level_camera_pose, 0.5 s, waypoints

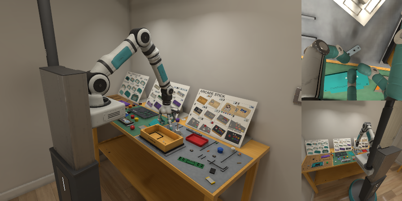R 115 574 1204, 0 100 0, -100 0 9, 21, tips 0 -19 132, 113 -37 129, 11 15 132, -11 15 132, -113 -37 129. Base. Camera 1465, 0 31 95, 100 -1 0
R529644551500600500400500509021t500500500i500500500m500500500r500500500l500500500 B500500500

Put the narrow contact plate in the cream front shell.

R529653551500600500400500508021t500501500
